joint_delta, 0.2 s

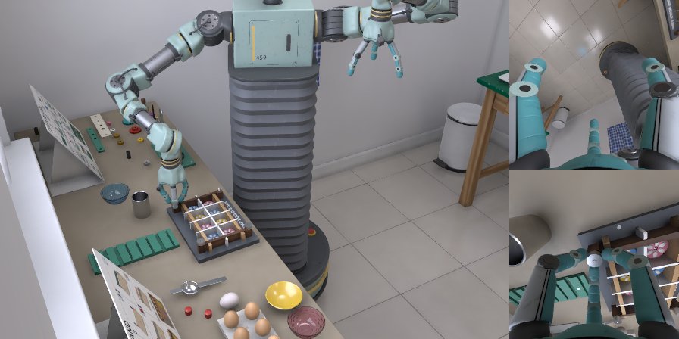R joints 46 58 -71 102 -143 91 128, 418 -350 62, 0 -1 -100, 37 93 -1, 25, tips 0 -20 147, 18 11 147, -17 10 147. L joints 124 59 -89 118 -111 138 -58, 358 289 506, 0 0 -100, 34 -94 0, 142, tips 0 82 147, 71 -41 147, -71 -41 147. Torso joints 477. Base. Camera 1908 -127 1200, -83 3 -56, 4 100 -1

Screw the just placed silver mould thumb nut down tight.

R547508430502529459170505t500498500i502500499m497501500 B500500500
